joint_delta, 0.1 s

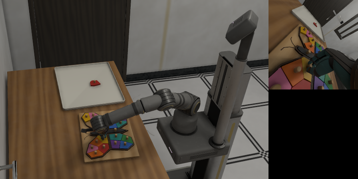R joints -35 52 -38 69 -3 90 118, 506 8 837, -7 -1 -100, -44 -90 4, 5, tips 13 28 104, 20 47 106, 6 45 106. Torso joints 445. Base. Camera 809 1239 2053, -28 -76 -59, -95 29 6

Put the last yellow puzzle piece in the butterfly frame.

R499499500501500500500498 B500500500
